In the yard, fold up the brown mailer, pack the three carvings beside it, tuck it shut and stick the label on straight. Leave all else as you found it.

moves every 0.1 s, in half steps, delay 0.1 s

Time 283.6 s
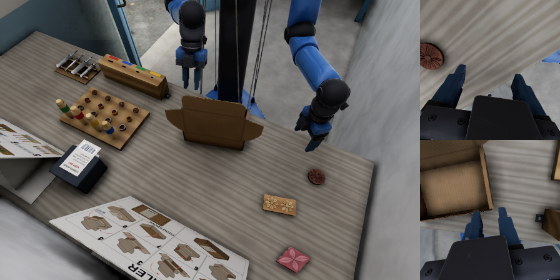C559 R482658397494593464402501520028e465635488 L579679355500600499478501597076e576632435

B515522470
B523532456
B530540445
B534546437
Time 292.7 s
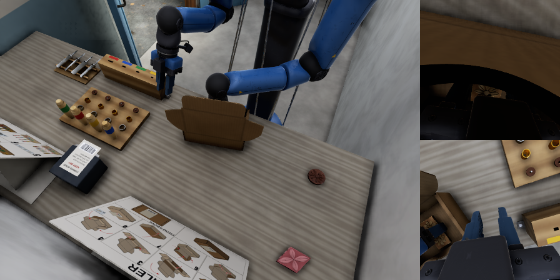C559 R458658393480593470418501557028e509634474 L505692375500600500402500520060e581635398

hold
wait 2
L500484500
L500466500
L500444500
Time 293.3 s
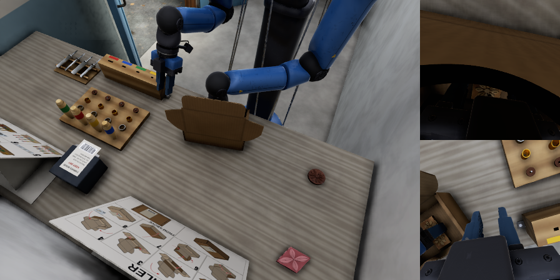C559 R458658393480593470418501557028e509634474 L505690375500600500402500520060e581635398

L500428500
L500420500
L504424500498502499522
L531454495495508502500
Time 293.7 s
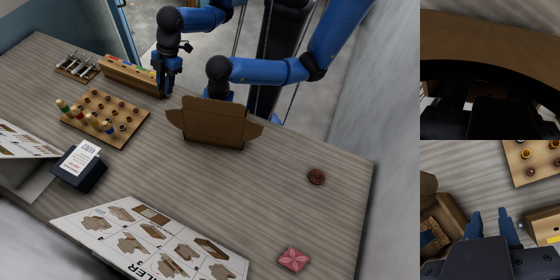C559 R458658393480593470418501557028e509634474 L505674375500600500402500520060e580635397

L563486488490512506500
L592500484488516507500
L607500480487520509500
L610500475488520507500
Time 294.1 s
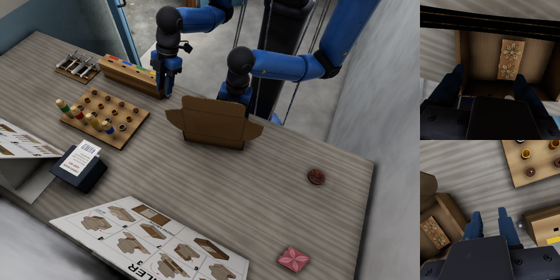C559 R458658393480593470418501557028e509634474 L520670372494600493405497531082e592636401

L606502469487520505500
L591504448487520505500
L579506427487520505500
L567508412488520503500
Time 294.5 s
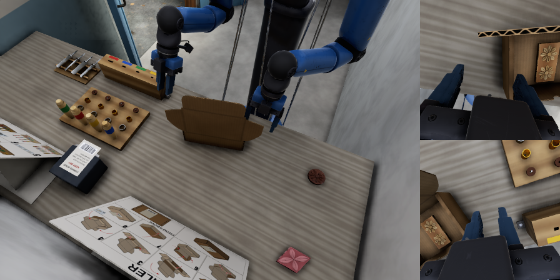C559 R458658393480593470418501557028e509634474 L542670363487598485411495546082e613632414

L558510402488520503500
L554512397488520501500
L552512396489520499500
L552510396491520500500
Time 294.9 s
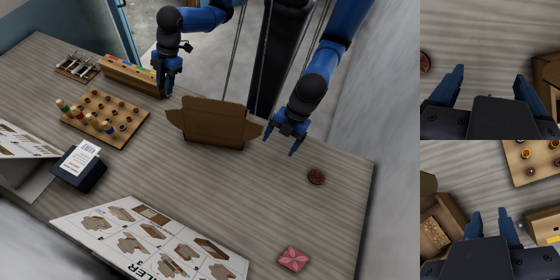C559 R458658393480593470418501557028e509634474 L555673342482596480420498559082e604632423

L552510396492518498500
L550510395493518497500
L545508393495520497500
L529504389495520497500
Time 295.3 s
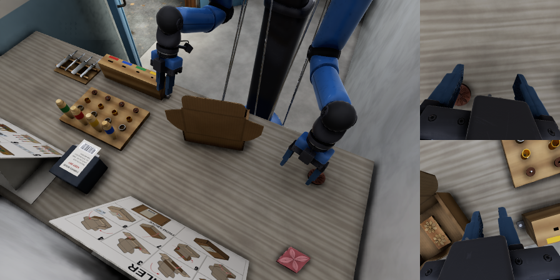C559 R458658393480593470418501557028e509634474 L566675320479595478429501571082e593635412

L510500387495518496500
L490496387498514495500
L478492389503508495500
L470490392504502495500
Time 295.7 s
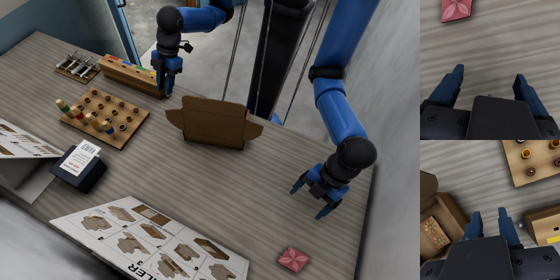C559 R458658393480593470418501557028e509634474 L567675295479596479439504579082e589635389

L467490393507500495500
L469492394507500495500
L469496399507500495500
L476516424508500493500
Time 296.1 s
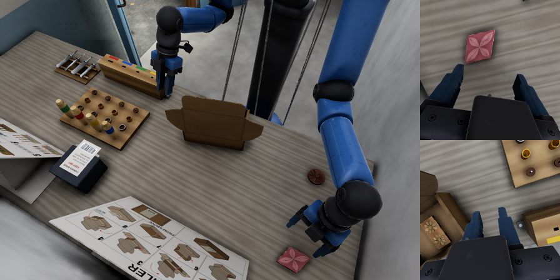C559 R458658393480593470418501557028e509634474 L560674271483597485440502580082e584627362

L486532451507498495500
L492524479505498498500
hold
L501500503
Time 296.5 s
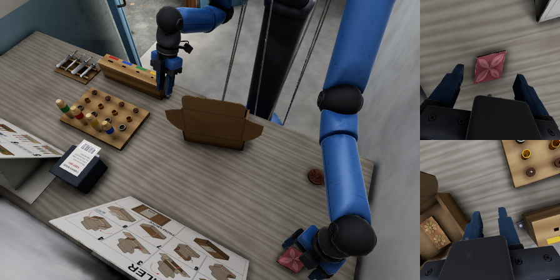C559 R458658393480593470418501557028e509634474 L557678262486599490439500580082e580618347

hold
hold
hold
L499502497
